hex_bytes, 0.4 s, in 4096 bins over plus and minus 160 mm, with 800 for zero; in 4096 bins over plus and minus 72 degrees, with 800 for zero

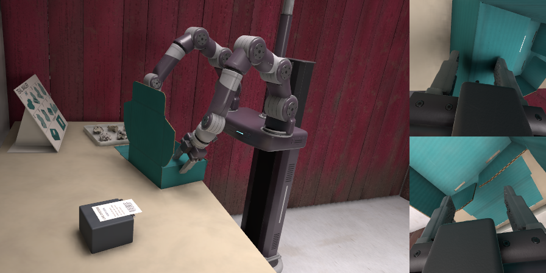R -194 433 1328, 0 100 0, -99 -1 -10, 77. L -39 463 1097, -45 84 31, -50 -52 70, 55. Base. Camera 551, 3 30 95, 99 -11 0

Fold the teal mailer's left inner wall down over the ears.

7FA7FE8D58048065080068008008008008008006A6800800800
